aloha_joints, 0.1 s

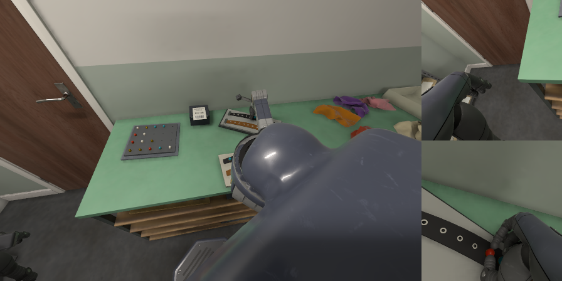R joints 81 54 -38 53 17 -64 22, 345 -771 25, 0 0 -100, 32 -95 0, 4, tips 18 32 106, 19 58 106, 7 45 63, -10 43 56, -22 42 51. L joints 60 54 -67 124 40 -98 38, 442 219 150, 0 0 -100, -100 0 0, 96, tips 15 12 123, 21 -106 124, 4 -106 125, -13 -107 122, -28 -104 102. Torso joints 557. Base. Head -50 48. Camera 83 -62 596, 43 -51 -75, -76 -65 0
[1.048, 0.943, -1.171, 2.156, 0.699, -1.718, 0.658, 1.00, 0.015, 0.012, 0.123, 0.021, -0.106, 0.124, 0.004, -0.106, 0.125, -0.013, -0.107, 0.122, -0.028, -0.104, 0.102, 1.420, 0.950, -0.666, 0.918, 0.303, -1.122, 0.385, 0.04, 0.018, 0.032, 0.106, 0.019, 0.058, 0.106, 0.007, 0.045, 0.063, -0.010, 0.043, 0.056, -0.022, 0.042, 0.051, 0.557, 0.000, 0.000, 0.000, -0.867, 0.841]

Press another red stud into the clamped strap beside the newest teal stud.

[1.051, 0.941, -1.172, 2.160, 0.698, -1.718, 0.659, 1.00, 0.015, 0.012, 0.123, 0.021, -0.106, 0.124, 0.004, -0.106, 0.125, -0.013, -0.107, 0.122, -0.028, -0.104, 0.102, 1.420, 0.973, -0.654, 0.946, 0.315, -1.171, 0.371, 0.07, 0.018, 0.031, 0.106, 0.019, 0.059, 0.106, 0.007, 0.045, 0.063, -0.010, 0.043, 0.056, -0.021, 0.042, 0.051, 0.557, 0.000, 0.000, 0.000, -0.865, 0.841]
